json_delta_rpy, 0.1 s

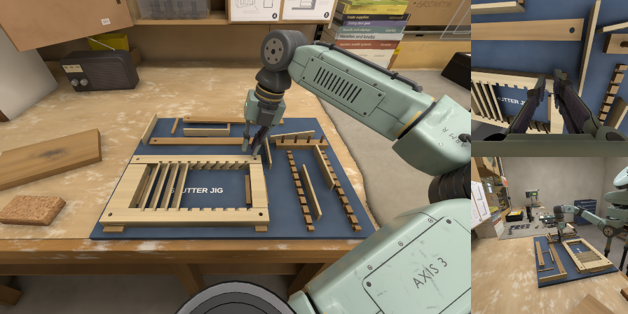R 655 -40 73, -1 22 -98, 1 -98 -22, 14. Base. Head 0 44. Camera 238 0 433, 72 0 -69, 0 -100 0

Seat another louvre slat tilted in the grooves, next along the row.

{"arm": {"position": {"x": 10.4, "y": -14.7, "z": -0.9}, "rotation": {"roll": -3.0, "pitch": 0.0, "yaw": 0.0}}}
